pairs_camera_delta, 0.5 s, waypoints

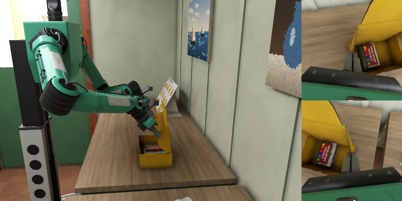R 35 167 1152, 55 70 45, 45 20 -87, 2. L 12 95 1408, 59 80 9, -27 30 -91, 2. Base. Camera 668, -1 -96 -27

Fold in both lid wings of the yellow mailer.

R: position x=-21 y=+7 z=+24 rotation rx=+4.9 ry=+21.1 rz=-0.8 grip=-2 | L: position x=-16 y=+20 z=-21 rotation rx=-3.4 ry=-16.8 rz=-12.9 grip=-1 | base forward=+0 left=+0 turn_left=+0.0
